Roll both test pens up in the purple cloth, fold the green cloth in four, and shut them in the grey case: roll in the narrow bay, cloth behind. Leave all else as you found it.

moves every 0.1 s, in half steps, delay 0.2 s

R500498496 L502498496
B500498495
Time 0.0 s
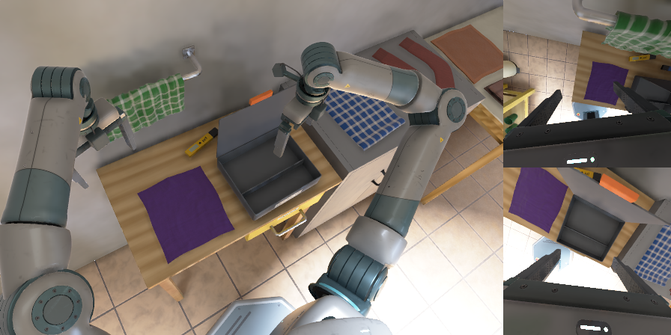C562 R544690373500600500564500577128e624652372 L430683343500600500564500577128e440631259

B498493482
B496487465
B495481449
B494477439
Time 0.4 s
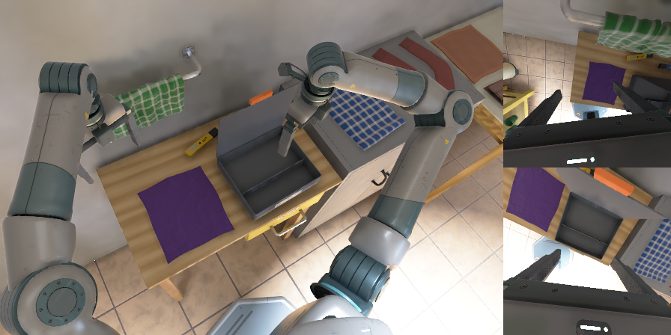C562 R553690374501600500568500574128e634652369 L438683350501600500568499574128e445631266

B493475435
B493476437
B494479443
B495484455
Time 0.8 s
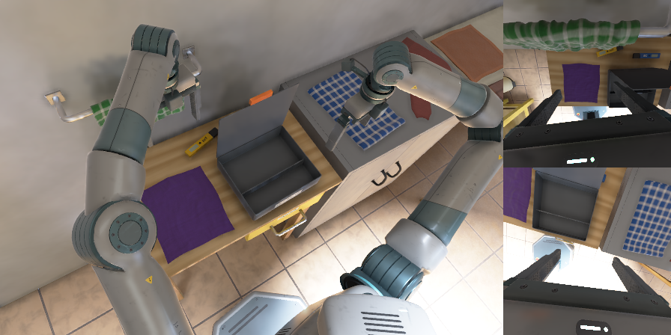C562 R592691378500600500580501560128e668652357 L474683376500600499580501559128e463631291

B497490471
B499496488
hold
hold
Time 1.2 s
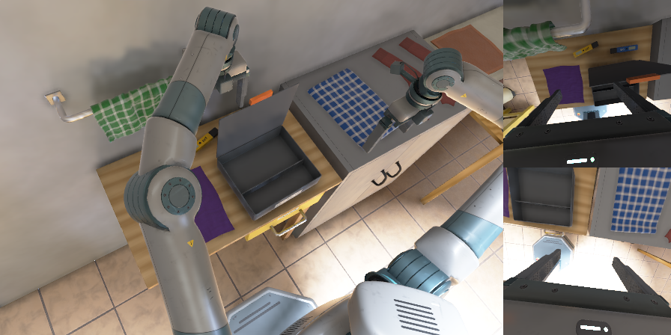C562 R610690376499600500586501552128e684651348 L493683384499600500586501552128e474631302

R502498498
hold
hold
hold
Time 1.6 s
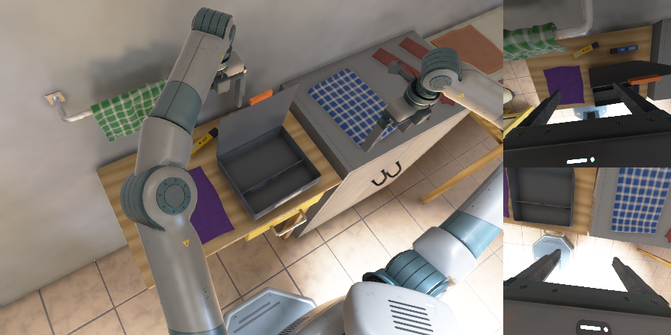C562 R609690376500600500585500552128e684652348 L491683384500600500586500552128e474631302

hold
R496498496500502500460 L497498494500498500460
R494506503498506500460 L500500482500494496460
R491516509492514503460e492512515 L502500468501486492460
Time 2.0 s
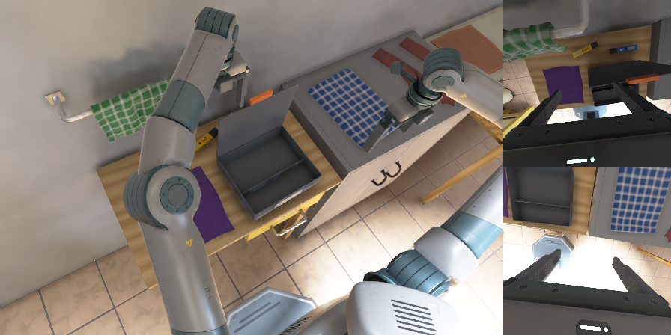C562 R609690376500600500586500552127e684652348 L491683384500600500585500552110e474631302

R482530522486526504460e483520528 L500502444502474484460
R469544532481538506460e476530539 L497506424503462475463
R460556541477548507500 L494516414502452468500
R455564547473556507500 L495528418502446464500
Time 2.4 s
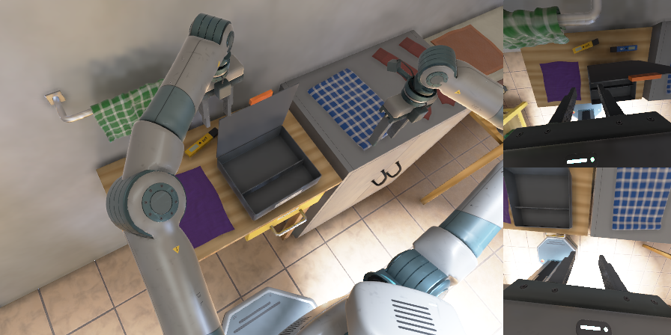C562 R607695380498600493591505541047e682654352 L492684378507600501578494562046e464627295

R456568551471560507500 L493544438500442462500
R454570554471560507500 L491560461499440460500e402530437
R454572554471560507500 L486574482499440460500
R452570556471560509500e470528536 L483582492502440462500
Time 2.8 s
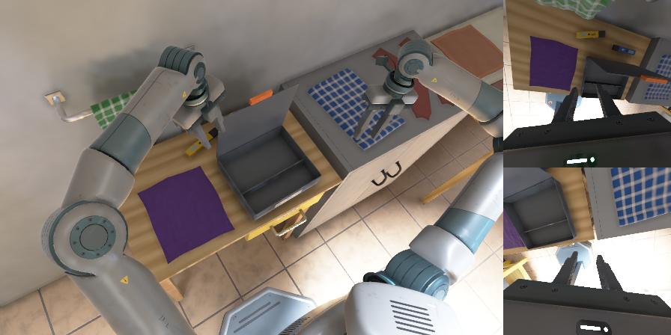C562 R599706388489597478599513508047e677658358 L491690367526596508552480583046e445628281

R452568556471560509500e470532536 L480584498502442462500
R450568556471560509500e468532536 L478584501502442462500
R450568558471562507500e468540536 L478584503502442462500
R450568558471562507500e470544534 L476586503502440462500
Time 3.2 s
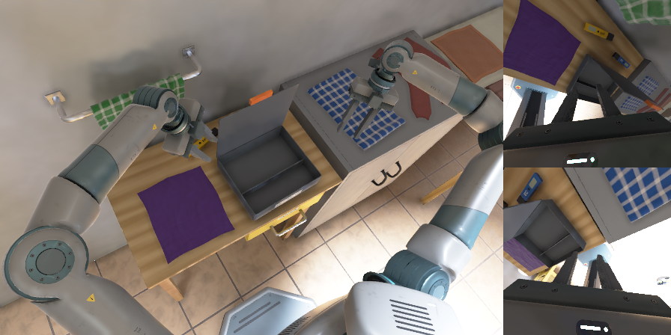C562 R591718398476591467595515472047e672662363 L488704367541589520516471594046e432636273

R450568558471562509500e471544531 L476584505502440462500
R451568560471560509500e469538530 L474584505502440462500
R451566560471560509500e469536528 L474584505504440463500
R449566562473560507500e463534530 L472584503504442463500
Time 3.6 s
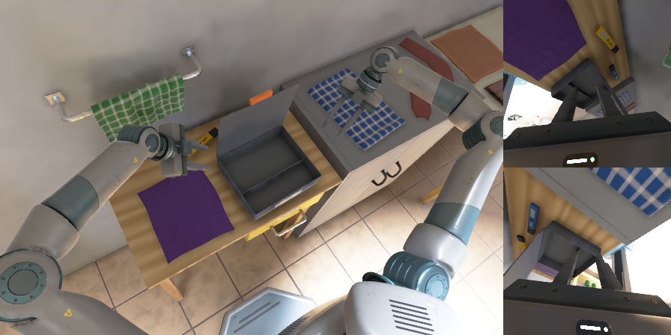C562 R583729408459584463578511439047e667669369 L484719368550579536477472593046e422644266

R444562571475554507500e450528534 L472584503504442463500
R437554582481546506500 L469582510502442464500
R430542595487530506500 L460576533502450468500
R425532601 L449566560501460476500
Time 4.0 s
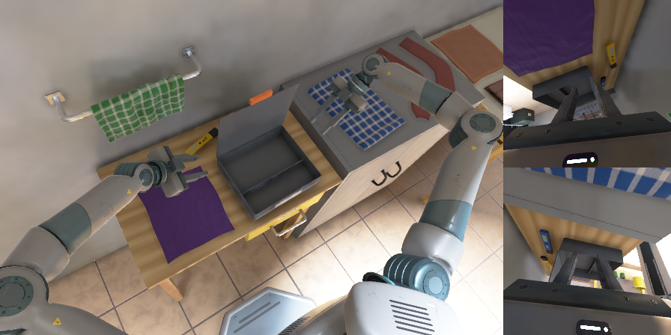C562 R574740419445576465555502417047e660674374 L479733369550567555442479579046e416651261

R419524604 L440550589500474484500
R415522598502502500500 L438536608
R408524575 L443528615
R405530545 L453526614502498500500
